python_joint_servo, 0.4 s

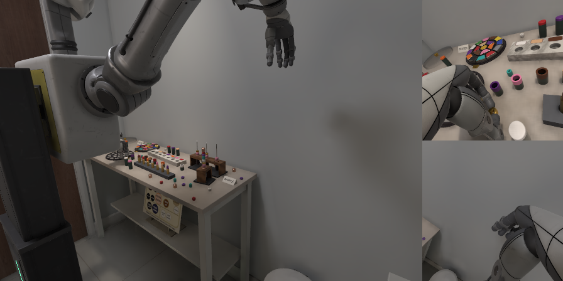R joints 25 125 -5 120 111 -59 34, 499 -453 1338, 0 0 -100, 100 0 0, 104, tips 9 -10 133, 25 112 135, 7 113 135, -11 113 131. L joints 11 88 -66 124 -1 -51 128, 446 462 835, 10 -15 -98, -81 -58 0, 3, tips 17 -37 122, 18 -65 124, 7 -48 73, -11 -45 65. Torso joints 782. Base. Camera -230 -766 1298, 75 60 -27, 62 -78 -2
right.servo_j([0.436, 2.186, -0.083, 2.090, 1.934, -1.036, 0.588])
right.gripper.move(0.104)
right.move_thumb(0.009, -0.010, 0.133)
right.move_index(0.025, 0.112, 0.135)
right.move_middle(0.007, 0.113, 0.135)
right.move_ring(-0.011, 0.113, 0.131)
left.servo_j([0.196, 1.531, -1.151, 2.156, -0.017, -0.887, 2.226])
left.gripper.move(0.003)
left.move_thumb(0.017, -0.037, 0.122)
left.move_index(0.018, -0.065, 0.124)
left.move_middle(0.007, -0.048, 0.073)
left.move_ring(-0.011, -0.045, 0.065)
torso.move(0.782)
base.move(0.000, 0.000, 0.000)

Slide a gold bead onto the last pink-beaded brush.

right.servo_j([0.435, 2.185, -0.084, 2.091, 1.932, -1.034, 0.589])
left.servo_j([0.317, 1.631, -1.148, 2.323, 0.123, -0.921, 2.107])
left.gripper.move(0.000)
left.move_thumb(0.017, -0.041, 0.121)
left.move_index(0.019, -0.061, 0.122)
torso.move(0.783)
